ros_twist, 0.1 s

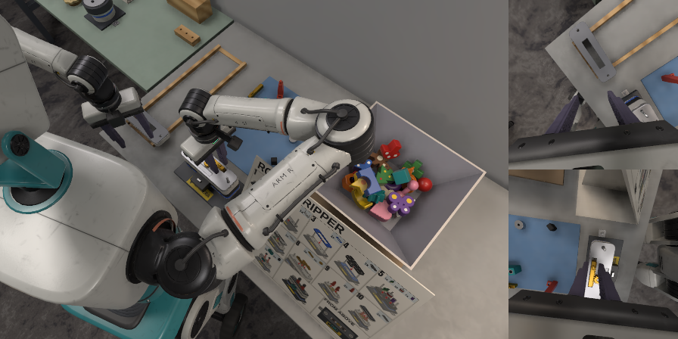R 330 -106 97, 0 0 -100, -93 37 0, 23. L 319 140 119, 0 0 -100, 67 -74 0, 70. Base. Camera 17 -390 900, 37 21 -90, 36 -93 -7

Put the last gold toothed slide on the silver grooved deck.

right_twist: {linear: {x: -0.001, y: 0.000, z: 0.090}, angular: {x: 0.00, y: 0.00, z: 0.00}}
right_gripper: {position: 0.023}
left_twist: {linear: {x: 0.000, y: 0.000, z: 0.000}, angular: {x: 0.00, y: 0.00, z: 0.00}}
left_gripper: {position: 0.070}
cmd_vel: {linear: {x: 0.000, y: 0.000}, angular: {z: 0.00}}
